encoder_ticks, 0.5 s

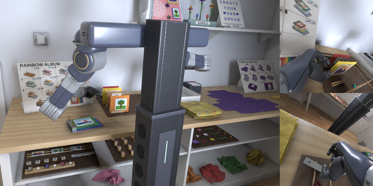R joints 74 78 -104 86 101 -102 -133, 319 -368 60, 1 -6 -100, -86 51 -4, 20, tips 17 22 106, 17 71 108, 6 44 74, -10 41 66, -21 40 59. L joints 33 39 -69 67 102 -36 -1, 562 -36 78, -17 -89 -43, -98 20 -4, 18, tips 15 -31 124, 23 -63 125, 7 -64 125, -10 -40 66, -21 -39 60. Torso joints 581. Base. Camera -763 532 556, 79 -53 -30, -54 -84 6
2888,2930,867,3031,3201,891,533,20,17,22,106,17,71,108,6,44,74,-10,41,66,-21,40,59,2420,2489,1263,2811,3206,1641,2037,18,15,-31,124,23,-63,125,7,-64,125,-10,-40,66,-21,-39,60,581,0,0,2048

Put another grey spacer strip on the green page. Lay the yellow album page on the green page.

2887,2918,852,2954,3162,885,433,20,17,22,106,17,71,108,6,44,74,-10,41,66,-21,40,59,2420,2489,1264,2811,3207,1641,2036,18,15,-31,124,23,-63,125,7,-64,125,-10,-41,65,-22,-39,59,581,0,0,2048
